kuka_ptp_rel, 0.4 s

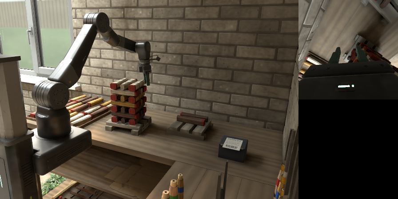R joints 3 52 54 -5 69 45, 717 -122 253, 7 -8 -99, -73 -68 0, 47. Torso joints 517. Base. Camera -689 -893 625, 84 45 -29, 48 -88 1

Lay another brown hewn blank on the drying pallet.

PTP_REL {A1 -7.79, A2 -2.80, A3 4.47, A4 1.14, A5 -1.09, A6 -3.09}
